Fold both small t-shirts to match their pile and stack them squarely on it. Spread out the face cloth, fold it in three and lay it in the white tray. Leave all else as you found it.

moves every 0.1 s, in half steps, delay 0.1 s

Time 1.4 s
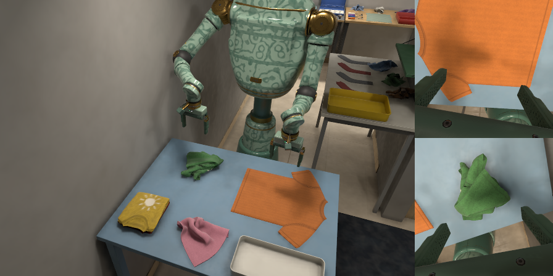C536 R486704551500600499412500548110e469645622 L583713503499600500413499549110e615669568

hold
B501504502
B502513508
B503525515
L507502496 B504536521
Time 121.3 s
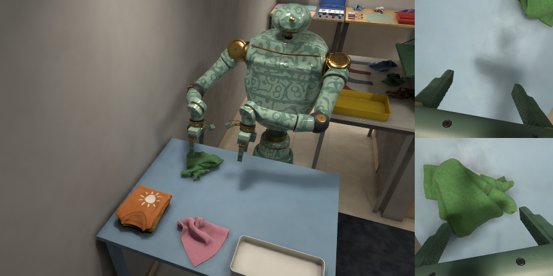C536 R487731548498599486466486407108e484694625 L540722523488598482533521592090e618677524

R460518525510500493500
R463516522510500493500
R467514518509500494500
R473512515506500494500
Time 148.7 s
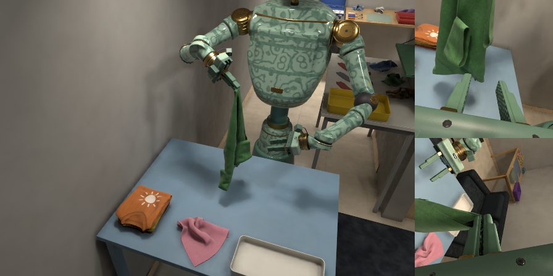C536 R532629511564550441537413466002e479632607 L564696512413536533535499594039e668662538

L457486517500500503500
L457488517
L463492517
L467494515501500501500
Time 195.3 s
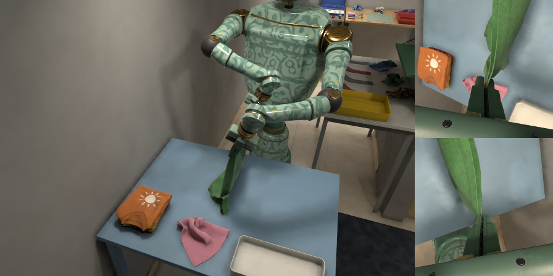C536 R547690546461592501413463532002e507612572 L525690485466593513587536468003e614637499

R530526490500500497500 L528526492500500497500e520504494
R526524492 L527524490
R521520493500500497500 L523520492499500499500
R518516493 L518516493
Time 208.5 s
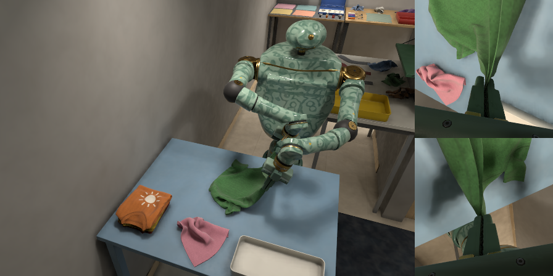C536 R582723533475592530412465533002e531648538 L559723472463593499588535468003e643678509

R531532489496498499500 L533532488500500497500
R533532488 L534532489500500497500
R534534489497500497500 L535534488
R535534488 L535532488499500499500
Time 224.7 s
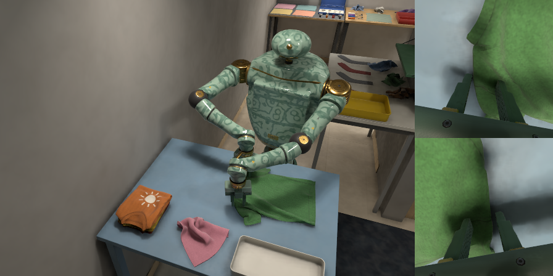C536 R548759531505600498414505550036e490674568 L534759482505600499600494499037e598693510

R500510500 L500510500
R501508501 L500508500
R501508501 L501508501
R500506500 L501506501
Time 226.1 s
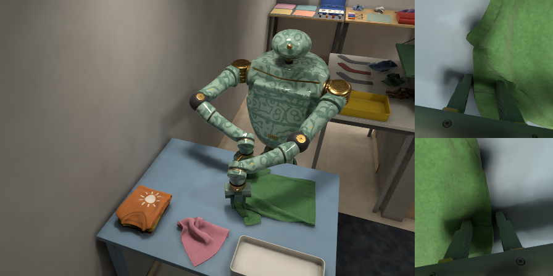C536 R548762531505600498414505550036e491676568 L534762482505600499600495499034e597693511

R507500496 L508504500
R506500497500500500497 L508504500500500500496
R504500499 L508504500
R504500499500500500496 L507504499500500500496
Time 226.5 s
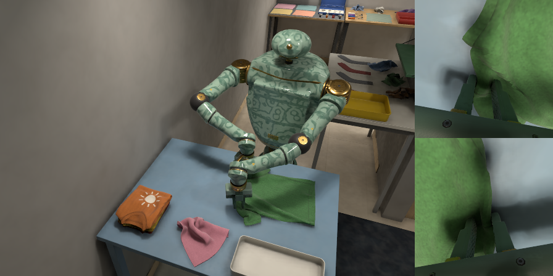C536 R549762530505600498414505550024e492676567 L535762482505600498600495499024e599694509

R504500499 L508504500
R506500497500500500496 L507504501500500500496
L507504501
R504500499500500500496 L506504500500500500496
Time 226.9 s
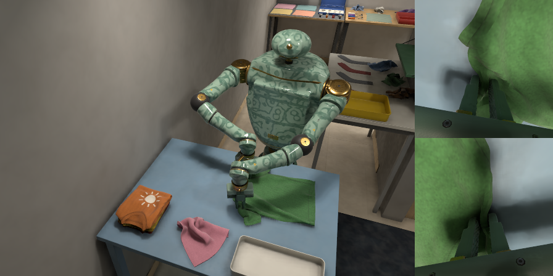C536 R550762529505600498414506550016e493676566 L536762482505600498600495499016e601695508

R504500499 L507504499
R504502496500500500494 L506504500500498500494
R504502496500500500494 L508504500500498500494
R504500499
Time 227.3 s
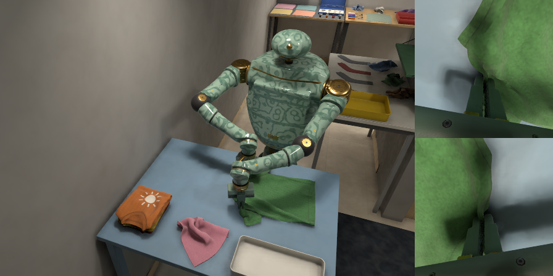C536 R551762529505600498414506550004e493676566 L537762482505600498600495500005e602696507

hold
hold
R500502500
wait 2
R503496500 L506500500501502499500
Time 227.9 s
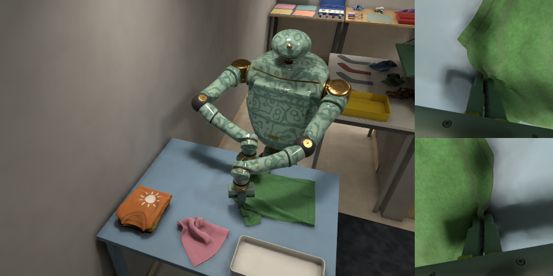C536 R551762529505600498414506550004e494676566 L538762482505600498600495500005e603696507

R503488500501498499500 L506492500500504497500
R507478499501498499495 L507482499499504499500
R510470501500496497500 L507470499499506499500
R513462502500494497500 L510462499500508497500
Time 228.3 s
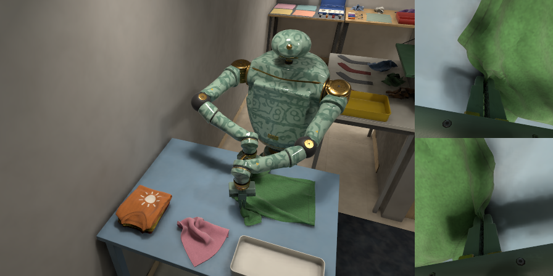C536 R553759529506600499413506549002e494675565 L539759482506600498600494497004e604696506

R514458503500494497500 L511456497500508497500
R516456502500494497500 L513456496500508497500
R517454500503496497500 L513456499500510497500
R518456502503494497500 L513456499501510499500
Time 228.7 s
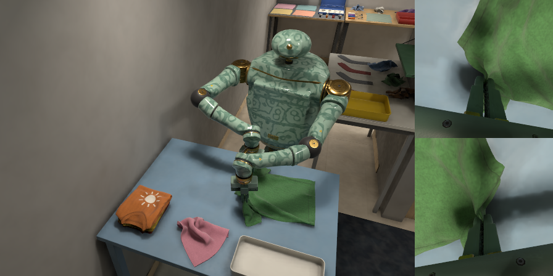C536 R556749529508600499411508545002e493669565 L541750481508600497599492491004e607693502

R518458502501494499500 L514458497501508499500
R518462502501494499500 L516462496501506499500
R521464502501494499500 L516462499501508499500
R523464503501494499500 L517462497501508499500
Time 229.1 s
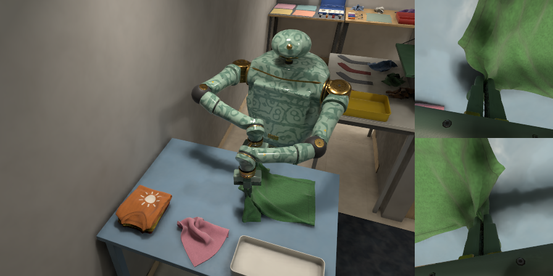C536 R560740529510600501409509541002e495662563 L545740481508600497598492483004e611689498

R524462502501494499500 L520464497501506499500
R525464500503494497500 L523464495500506500500
R527464499504494499500 L523464497500506500500
R525464500503496500500 L523464497501506499500
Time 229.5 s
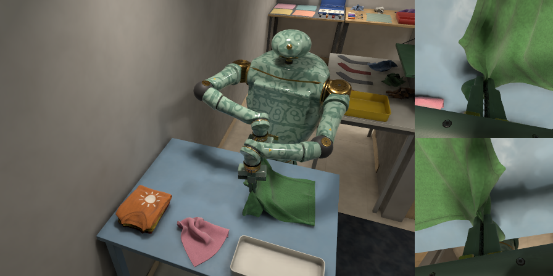C536 R565733529511599503408509537002e497658561 L549733480508600497597492479004e615687495

R525466500501496499500 L523466495501506499500
R523470500501496499500 L521470496501506499500
R521472499501498499500 L518470496501506499500
R521472499503498497500 L518472496500504500500
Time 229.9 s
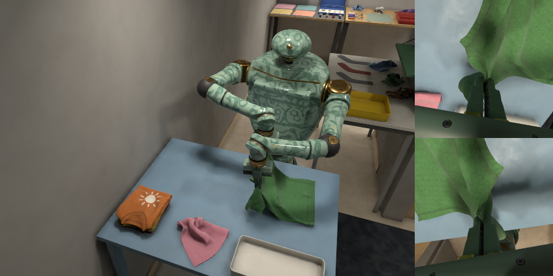C536 R571725529511599505407509535002e502652559 L554725479508600497596491474004e621682491

R521472499 L518474496500504500500
R521474499503500500500 L518474496501506499500
R521474499503500500500 L520474494501506499500
R521474496 L520474494500504500500
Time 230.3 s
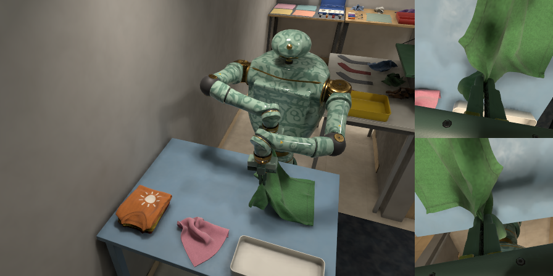C536 R575719529512599507407509535002e506649557 L558719478509600497595491470004e625678489

R520476497503500497500 L518476496500504500500
R518478499504500499500 L517478494500504500500
R518480499 L514478494501504499500
R516482499501500499500 L513482496501504499500
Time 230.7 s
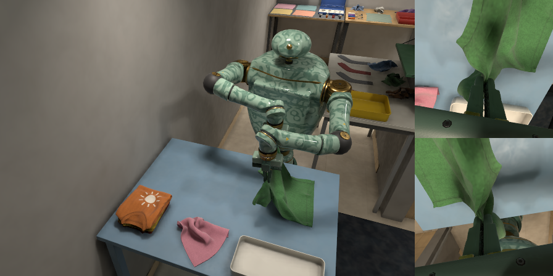C536 R579715528512599509407509535002e508646556 L561715476508600497594491468004e628676487

R513486499 L511486497
R508490500501498499500 L509488497500502500500
R506494500 L506492500
R503496500
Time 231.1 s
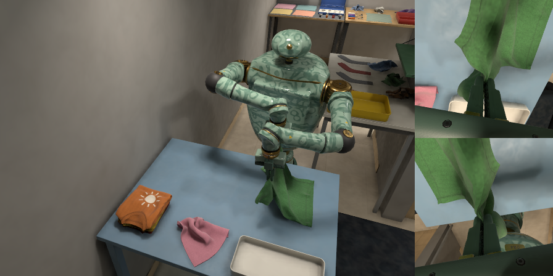C536 R581712528513599510406509534002e511645556 L564712476509600497593491466004e630673486

hold
hold
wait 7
R497502503 L499502501
R496506504 L494506503
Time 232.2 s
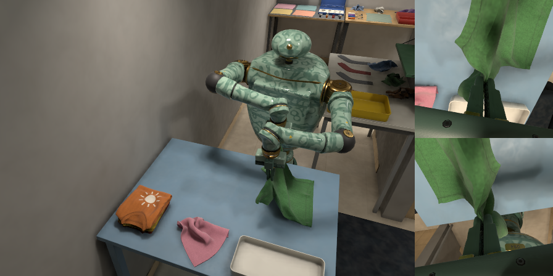C536 R581712528513599510406509534002e511645555 L564712476509600497593491466004e630673486

R490512507e484516504 L490512504
R486518508500500497500 L486516506499500499500
R483522511 L479520507
R479524513499500499500 L476524507499500499500
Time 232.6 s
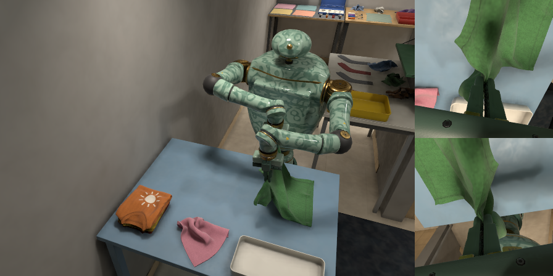C536 R579715529514598510407510534002e508648556 L561715477509599497593490466004e627675487

R477526514499500499500 L477526508497500497500
R477526514500500497500 L477526508
R479526513500500497500 L476526507499500499500
R480526511499500499500 L476526507500500497500
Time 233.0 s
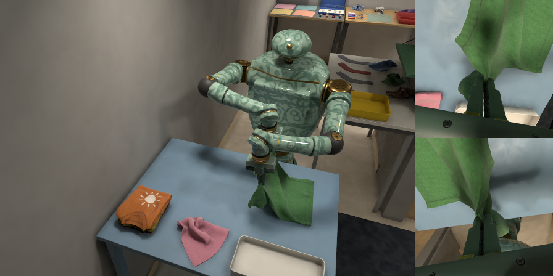C536 R574721532516598509407512535002e502652559 L556721478511599496593488466004e622678490

R482524513499500499500 L479522507
R486518511 L484518507499502499500
R490512507500500497500 L490512504
R493508504 L491508503497500500500
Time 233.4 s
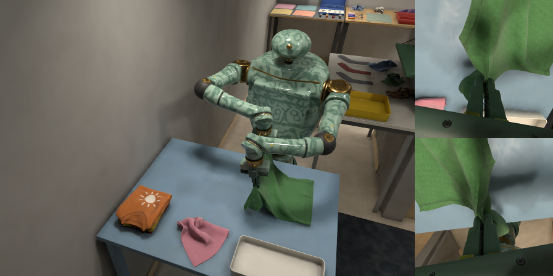C536 R570726534517598508407514534002e498656561 L551726479513599496593486465004e616681493

R496504504
hold
hold
hold
hold
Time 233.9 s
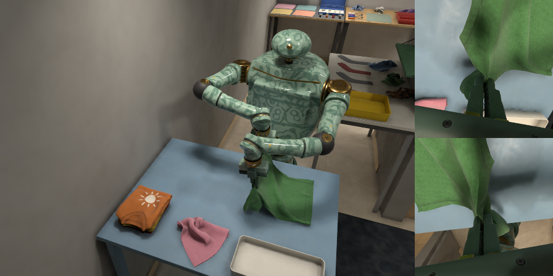C536 R569727534518598508407514535002e496657562 L551727479513599495593486466004e615682493

B501497500
B503486500
B504474500
B505470500
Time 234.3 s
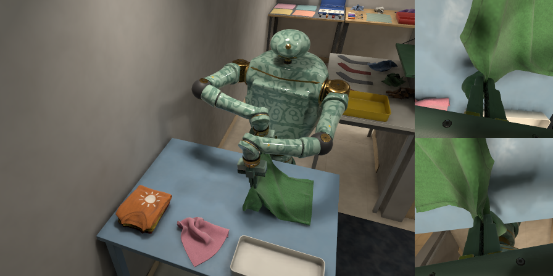C536 R566727535518598509407514535002e494657563 L547727480513599495593486466004e612682494

B505476499
B502488500
hold
hold
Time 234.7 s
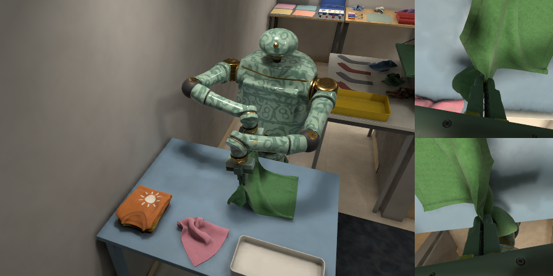C536 R557727538518598509407514535002e485657567 L539727484513599495593486466004e603682498

hold
hold
hold
hold
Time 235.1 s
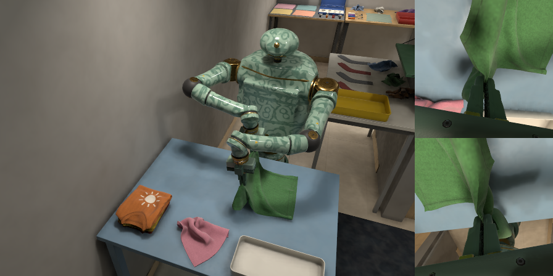C536 R557727539518598508407514535002e485657567 L538727484513599495593486466004e603682498

hold
hold
R497504503 L499504501
R497510503 L497510503
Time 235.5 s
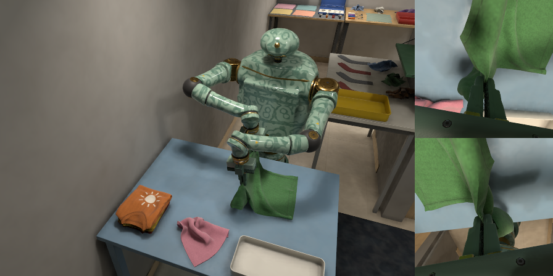C536 R557727539518598508407514535002e485657567 L539727484513599495593486466004e603682498

R493518504497502500500 L493516504
R489524506 L489522506499498499500
R486530508499502499500 L487530507
R483534508497502500500 L486534506499498499500
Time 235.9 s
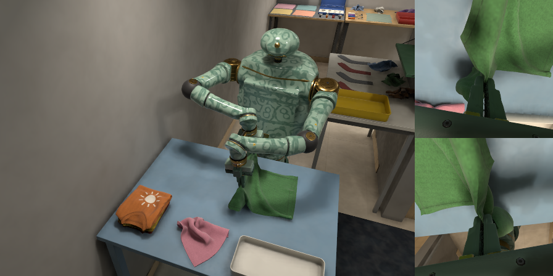C536 R555731539518598507408515535002e483659568 L537731485514599495593485466004e601684499

R483536508497502500500 L484536507499498499500
R483536508499502499500 L484536507499498499500
R483534508499502499500 L484532507496498499500
R484532507496502499500 L484530507
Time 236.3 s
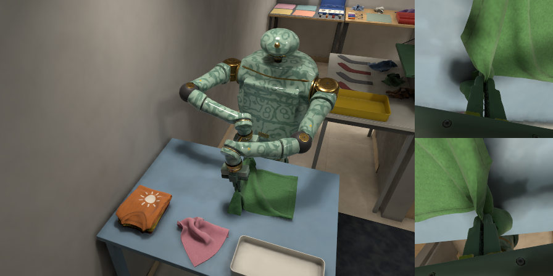C536 R551740541519598505408516537002e480665571 L533740486516599495593483468004e596687503

R486530508 L487530507499496499500
R486528508499502499500 L487528507499496499500
R484528510499504499500 L486526506497496500500
R484526510499504499500 L486526506497496497500
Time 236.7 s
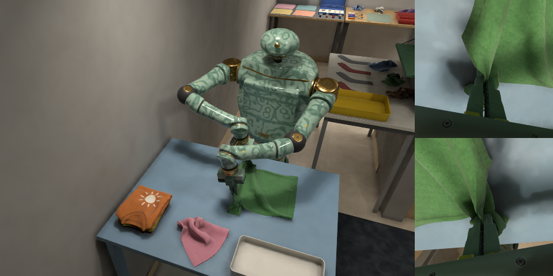C536 R548746542520598503409518538002e477670574 L530746487517598494594482471004e592690508

R486526508499502499500 L486526508497496497500
R484524507497502497500 L487524507
R487522507 L490522504497498500500
R490518507499502499500 L490518504
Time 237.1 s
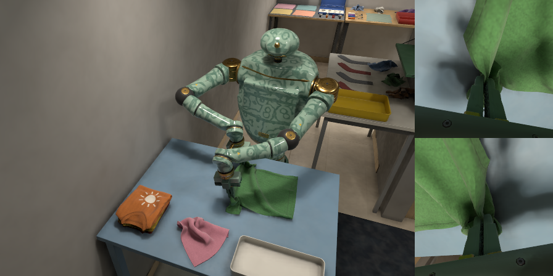C536 R544752544522598501410520540002e474675578 L527752489519598493594480474004e586691513

R491516506500502500500 L490514504
R493514504500502500500 L494512503
R493514504 L494512503
R493514504499502501500 L494512503
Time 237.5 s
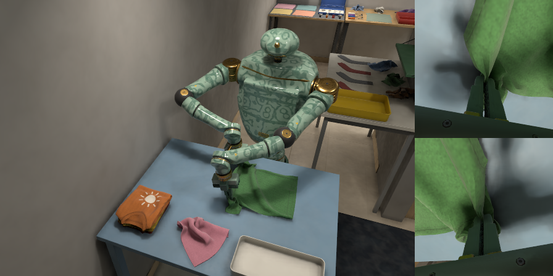C536 R542756544522597501411520541002e472677580 L525756490519598493594480474004e583691516

R496512504 L494510503
R497508503 L496510501
R497506503 L497506500
R499504501 L499504501
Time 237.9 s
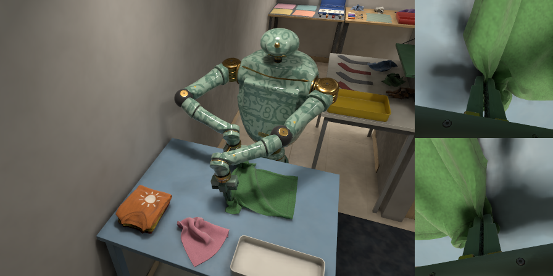C536 R541758545522598500411520542002e472679581 L524758490519598493594480474004e580691519

hold
hold
hold
L500498500
R501500501500502500510 L501498499500500500504
